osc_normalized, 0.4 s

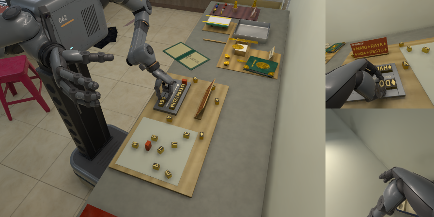R 514 -279 522, 89 43 -12, 44 -90 4, 96, tips 17 -13 122, 29 106 123, 6 107 125, -18 107 121. L 393 131 43, 9 -40 -91, -89 -44 10, 8, tips 16 -30 124, 25 -65 125, 6 -44 68, -13 -41 61. Camera 864 -556 849, -39 56 -73, 85 53 -5

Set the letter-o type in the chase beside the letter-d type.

[0.000, 0.000, 0.000, 0.000, 0.000, 0.000, -1.00, 0.000, 0.000, 0.000, 0.000, 0.000, 0.000, 0.000, 0.000, 0.000, 0.000, 0.000, 0.000, 0.006, -0.012, -0.015, 0.000, 0.000, 0.000, 0.87, -0.012, 0.034, 0.010, 0.006, -0.032, 0.009, 0.000, 0.000, 0.000, 0.000, 0.000, 0.000]
